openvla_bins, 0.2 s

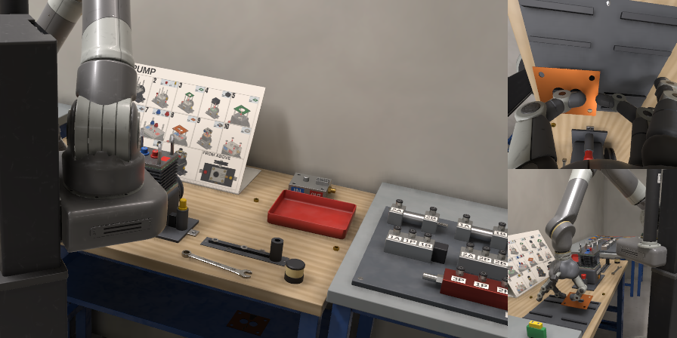R -531 27 1790, 2 93 36, 29 -35 89, 15, tips 0 -23 158, 30 111 168, 0 15 159, -30 113 166. Base. Camera 1596, 9 -92 -39

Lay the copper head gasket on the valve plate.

146 97 110 131 105 121 0 128 128 128 128 127 129 128 128 128 128 127 129 128 128 128
